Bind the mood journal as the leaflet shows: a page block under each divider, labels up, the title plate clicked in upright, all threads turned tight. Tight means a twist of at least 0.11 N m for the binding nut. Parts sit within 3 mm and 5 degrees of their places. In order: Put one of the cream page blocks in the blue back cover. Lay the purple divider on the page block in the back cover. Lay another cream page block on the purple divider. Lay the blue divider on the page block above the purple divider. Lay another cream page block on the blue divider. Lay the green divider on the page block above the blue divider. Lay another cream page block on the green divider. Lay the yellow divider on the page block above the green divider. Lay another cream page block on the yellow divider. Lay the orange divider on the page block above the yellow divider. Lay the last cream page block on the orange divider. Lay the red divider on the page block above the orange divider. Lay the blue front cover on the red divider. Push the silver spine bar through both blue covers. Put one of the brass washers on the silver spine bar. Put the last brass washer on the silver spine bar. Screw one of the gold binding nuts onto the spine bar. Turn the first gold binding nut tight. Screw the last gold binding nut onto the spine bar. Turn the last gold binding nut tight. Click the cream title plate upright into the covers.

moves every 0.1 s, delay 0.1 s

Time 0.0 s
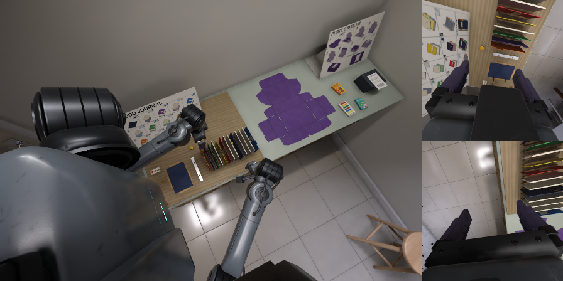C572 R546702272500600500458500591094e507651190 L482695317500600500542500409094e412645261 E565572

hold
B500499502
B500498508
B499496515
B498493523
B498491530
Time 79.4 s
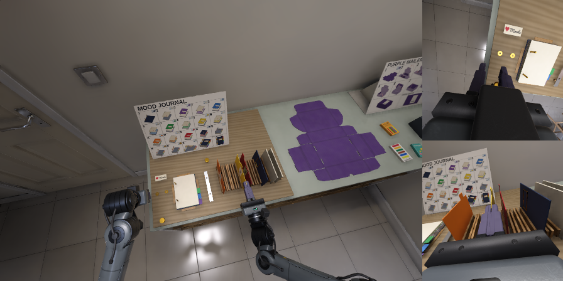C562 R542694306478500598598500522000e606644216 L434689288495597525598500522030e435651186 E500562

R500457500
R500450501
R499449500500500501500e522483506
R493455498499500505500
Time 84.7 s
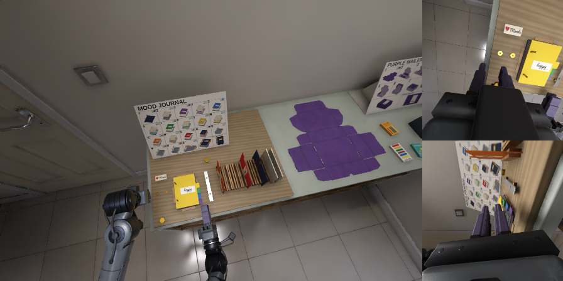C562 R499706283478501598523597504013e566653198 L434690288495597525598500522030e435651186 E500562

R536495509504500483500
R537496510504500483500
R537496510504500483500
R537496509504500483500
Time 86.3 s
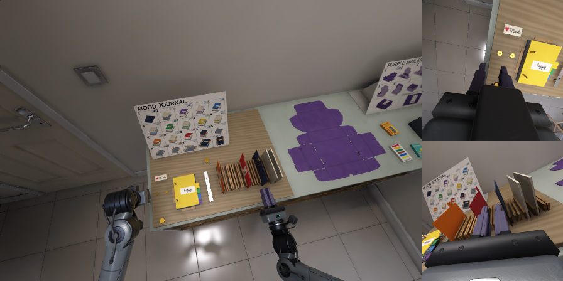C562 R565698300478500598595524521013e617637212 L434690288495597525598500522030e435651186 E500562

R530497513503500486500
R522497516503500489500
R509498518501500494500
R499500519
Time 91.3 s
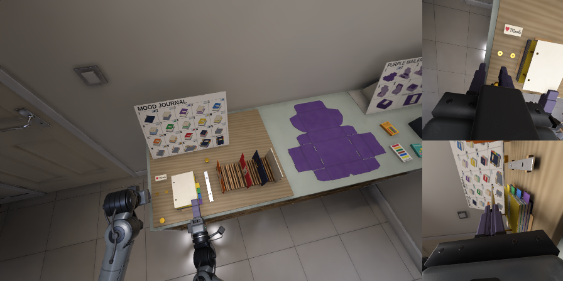C562 R486702288478504597509600498003e557653203 L434690288495597525598500522030e435651186 E500562

hold
hold
R501503501
R501506502
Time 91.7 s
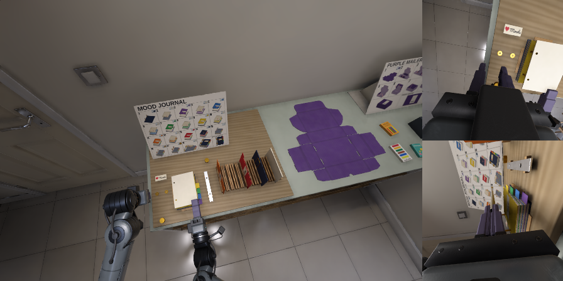C562 R486702288478504597509600498003e557653203 L434690288495597525598500522030e435651186 E500562

R500508502
R500510500
R500510500
R500509500
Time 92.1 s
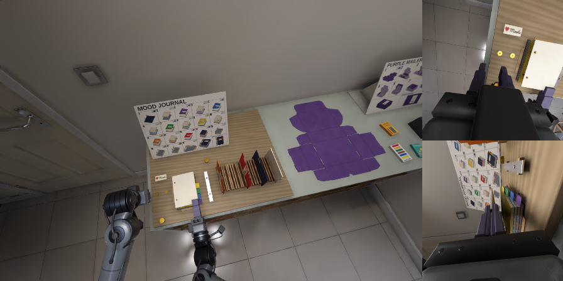C562 R486706288478504597509600498003e554653203 L434690288495597525598500522030e435651186 E500562

R500505500
hold
hold
R500500500500500500510
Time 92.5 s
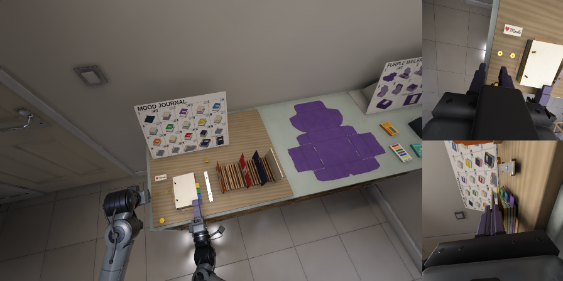C562 R486708288478504597509600498003e552653204 L434690288495597525598500522030e435651186 E500562

hold
hold
hold
hold
hold
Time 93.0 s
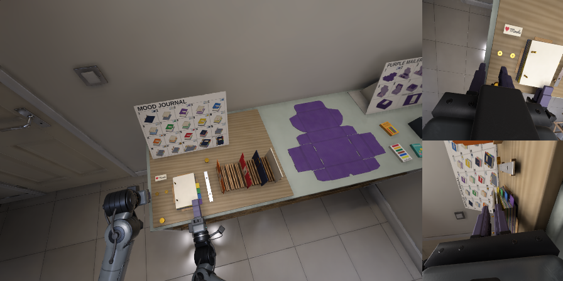C562 R486708288478504597509600498013e552653204 L434690288495597525598500522030e435651186 E500562

R500500499
R502499493
R505498486
R512497484502500498500
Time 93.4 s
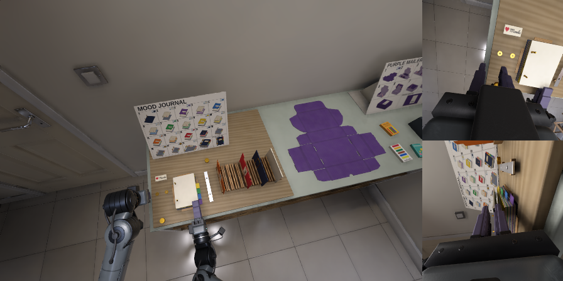C562 R487708285478504597509600498013e554653202 L434690288495597525598500522030e435651186 E500562

R518495486504500495500
R522493494505500490500
R523492501505500485500
R518494504505500483500
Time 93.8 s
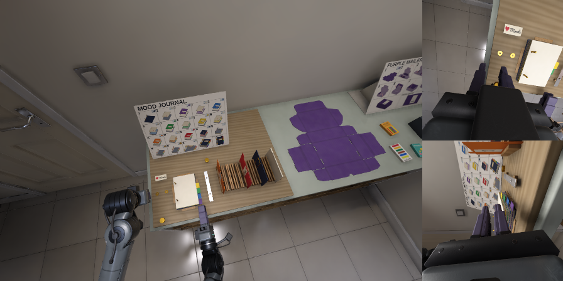C562 R495705282478501598521598503013e561653200 L434690288495597525598500522030e435651186 E500562

R513496504505500483500
R510496504504500484500
R511496504504500483500
R512496504504500483500e514500501
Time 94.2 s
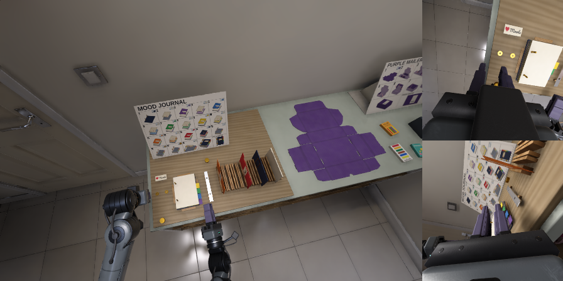C562 R501703283478500598545589510013e568654202 L434690288495597525598500522030e435651186 E500562

R511496504504500483500e513499500
R511496503504500483500
R511496504504500483500
R511497504504500483500
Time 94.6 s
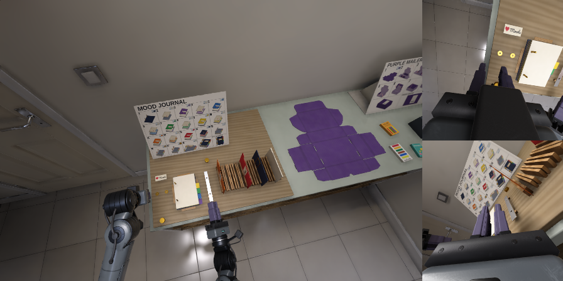C562 R506702285478500598567573515013e574653203 L434690288495597525598500522030e435651186 E500562

R510496504504500483500e511498498
R510496504503500483500
R511496503503500484500
R512496504504500484500
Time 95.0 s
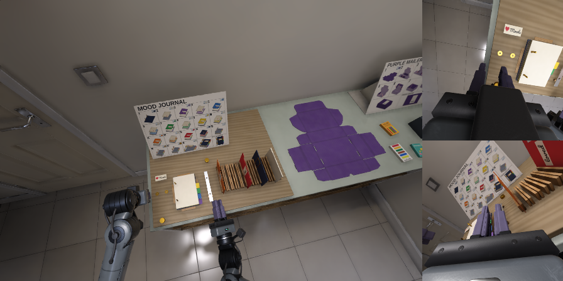C562 R510700287478501598584552518013e580653204 L434690288495597525598500522030e435651186 E500562

R511497503504500483500
R510496503504500483500
R511496504504500483500e511498501
R511496504504500483500e511497497
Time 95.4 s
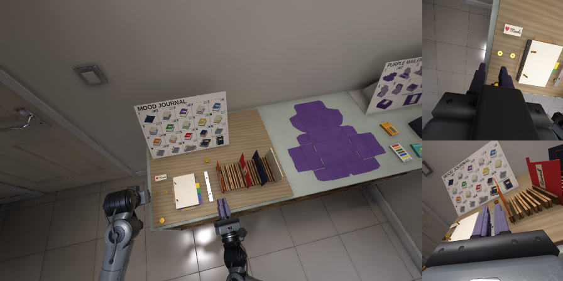C562 R515698289478500598594527521013e585652206 L434690288495597525598500522030e435651186 E500562

R511496504504500484500e510497500
R508497508503500486500
R504498514502500489500
R500499517502500494500
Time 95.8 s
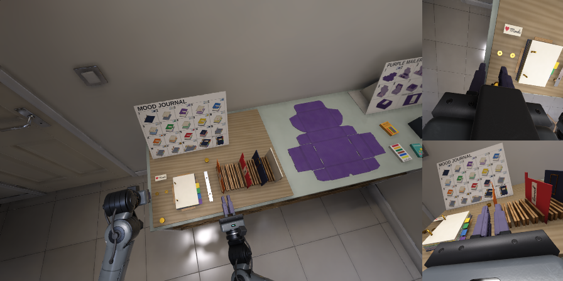C562 R519697292478500598598504522013e589651207 L434690288495597525598500522030e435651186 E500562

R497500518
R496500517
R497500514
R499500508
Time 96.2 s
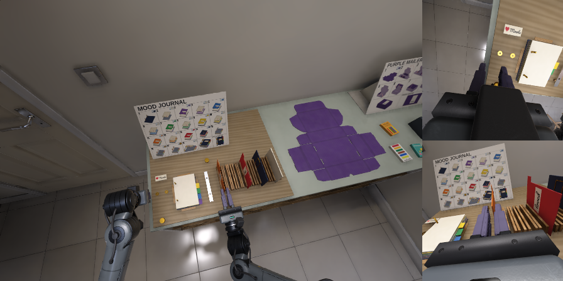C562 R518697299478499598598500522013e588651211 L434690288495597525598500522030e435651186 E500562

hold
hold
R500500500500500500487
hold
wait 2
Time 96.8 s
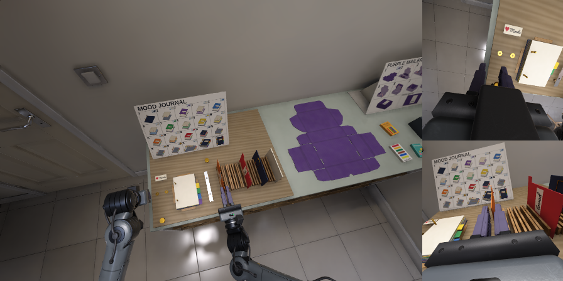C562 R518697301478500598598500522013e587651212 L434690288495597525598500522030e435651186 E500562

hold
hold
R500498500
R500492500
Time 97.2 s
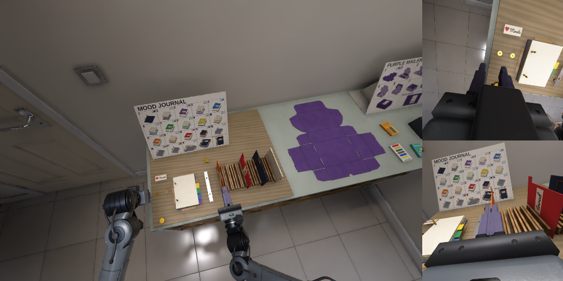C562 R518697301478500598598500522000e587651212 L434690288495597525598500522030e435651186 E500562

R499484500
R498473499499500502500
R496467498498500505500
R491479497498500511500
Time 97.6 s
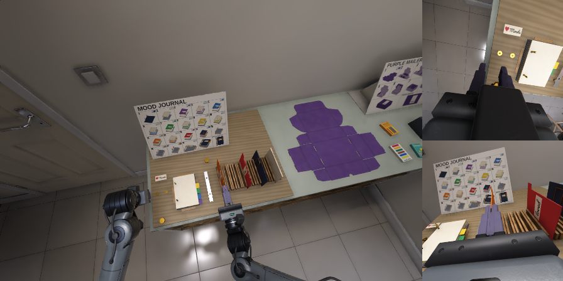C562 R518688300479500598598502521000e593650212 L434690288495597525598500522030e435651186 E500562

R488496496497500515500
R486504494496500517500
R487505495496500517500
R487505495496500517500
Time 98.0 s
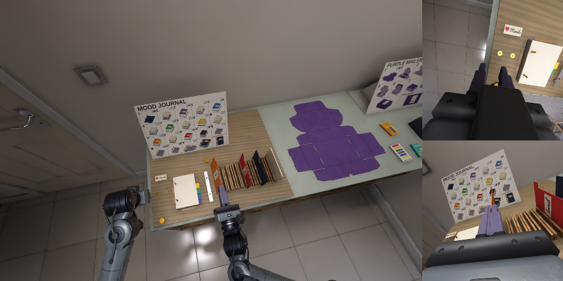C562 R513685298478501598595525521000e589651209 L434690288495597525598500522030e435651186 E500562

R487505495496500517500
R487506495496501516500
R487506495496501516500
R486506495496500517500
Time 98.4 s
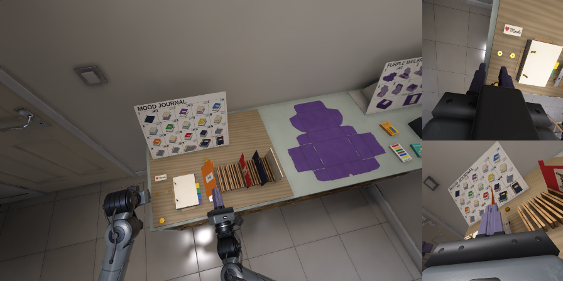C562 R508687296479501598586547518000e584652207 L434690288495597525598500522030e435651186 E500562

R486505495496500517500
R487505495496500516500
R487506495496500517500
R487506495496500517500
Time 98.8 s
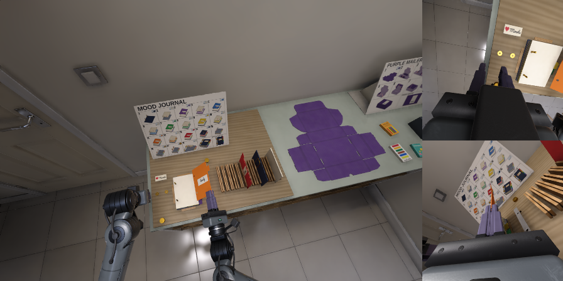C562 R501690294478502598569571514000e576653203 L434690288495597525598500522030e435651186 E500562

R487505495496500516500e486501496
R487505494496501516500e486501496
R487506495496501517500
R486506495496500517500
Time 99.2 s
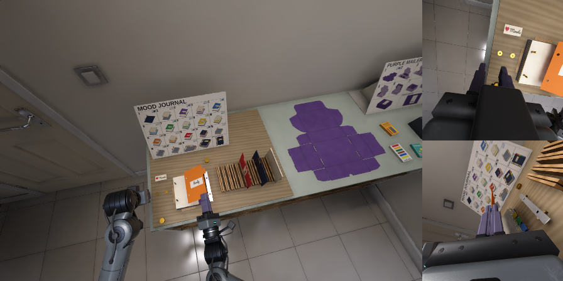C562 R496692292479503598551585509000e571654201 L434690288495597525598500522030e435651186 E500562

R486505495496500516500
R487505495495500516500
R487506495496500517500
R489509495496500515500
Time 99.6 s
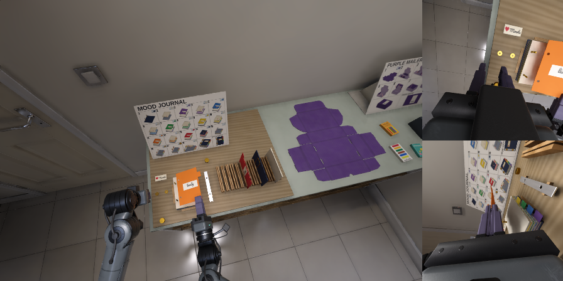C562 R489695289478504597528596503000e564653198 L434689288495597525598500522030e435651186 E500562

R490513496497500512500
R494515498498500507500
R498515499
R500510500
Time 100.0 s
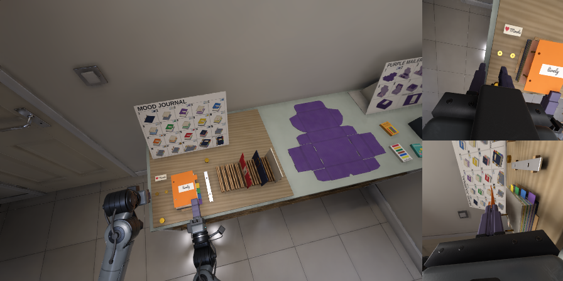C562 R485700288478504597510600498000e557653197 L434690288495597525598500522030e435651186 E500562

R500504500500500500500
hold
hold
R501503501500501500500
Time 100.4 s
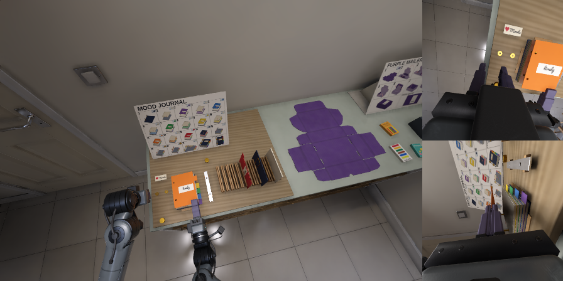C562 R485703288477504597509600498000e555653197 L434690288495597525598500522030e435651186 E500562

R501507501
R500510501501501500500
R500510500
R500506500
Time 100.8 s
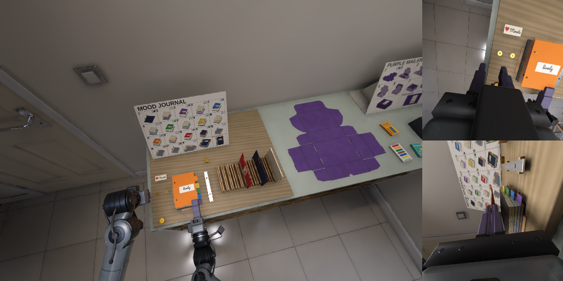C562 R486705288479503598509600499000e552652198 L434690288495597525598500522030e435651186 E500562

hold
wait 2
R500500500500500500513
hold
hold
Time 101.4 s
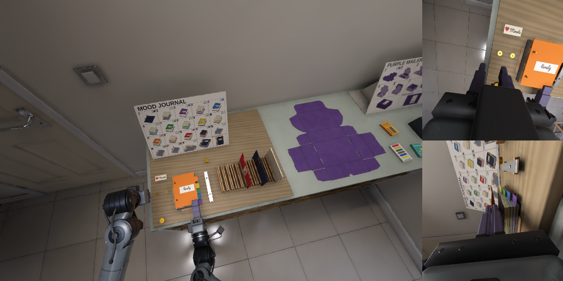C562 R486707288479503598509600499000e550652199 L434690288495597525598500522030e435651186 E500562

hold
hold
hold
R501500499
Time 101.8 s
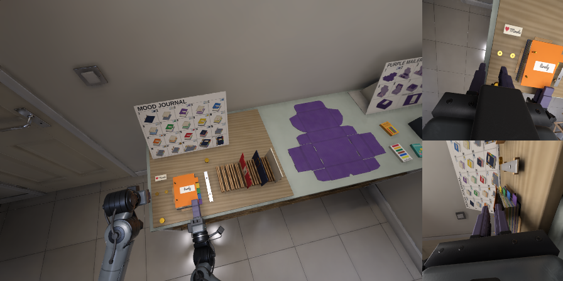C562 R486707288479503598509600499013e550652199 L434690288495597525598500522030e435651186 E500562

R502500493
R504499486
R511497483501500498500
R520494487503499495500
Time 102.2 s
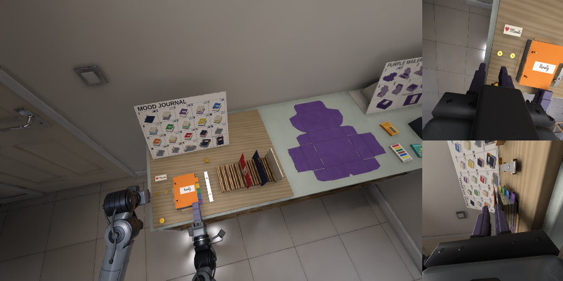C562 R487707284479503598510600499013e552652196 L434690288495597525598500522030e435651186 E500562

R532494496504499490500
R540493505505499485500
R541494510505500483500
R540495511505500483500
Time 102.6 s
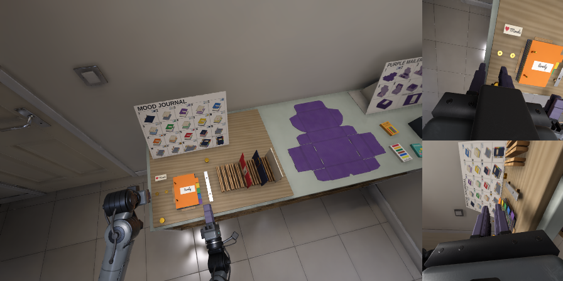C562 R502704283478501598528596505013e567653194 L434690288495597525598500522030e435651186 E500562

R539496510504500484500
R540497510504500483500
R540497510504500483500
R540497510504500483500
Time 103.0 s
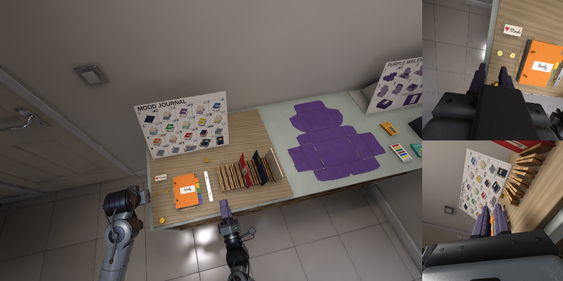C562 R520702288478501598551585511013e583651197 L434690288495597525598500522030e435651186 E500562

R540496510504500483500
R540496510504500483500
R539497510504500483500e528490511
R539497510504500483500
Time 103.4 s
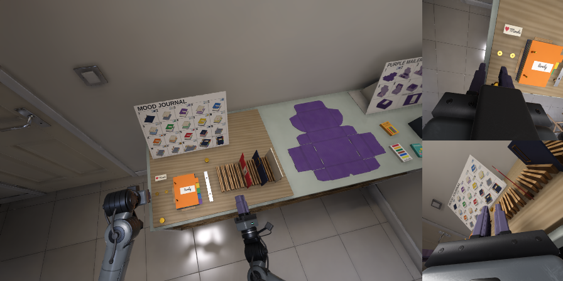C562 R537701293478500598572568516013e597648200 L434690288495597525598500522030e435651186 E500562

R540497510504500483500
R540496510504500484500
R539496510504500484500
R539497510504500483500
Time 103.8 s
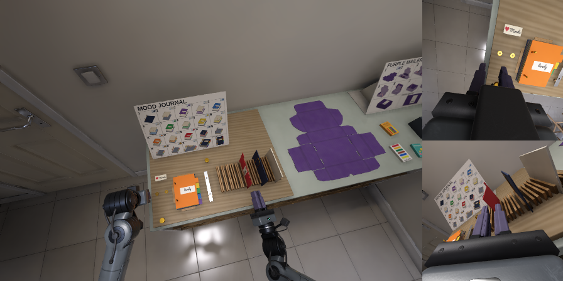C562 R555699297478500598587546520013e609642204 L434690288495597525598500522030e435651186 E500562

R540497510504500483500
R540496510504500483500
R539497510504500483500
R538497511503500484500
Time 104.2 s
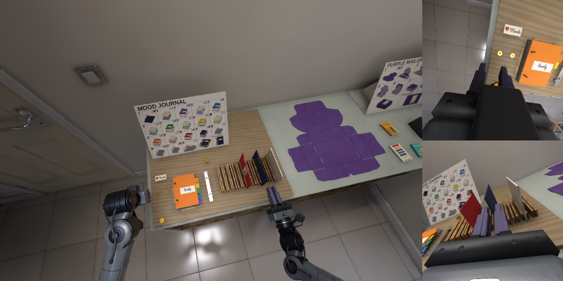C562 R573698302478500597595520522013e618636207 L434690288495597525598500522030e435651186 E500562

R531497514503501486500
R523498517503501489500
R509499518501500494500
R500500518
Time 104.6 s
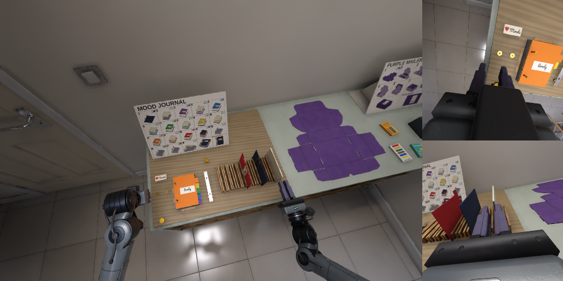C562 R585697309478500598598500522013e623632211 L434690288495597525598500522030e435651186 E500562

R496500517
R496500514
R498500509
hold
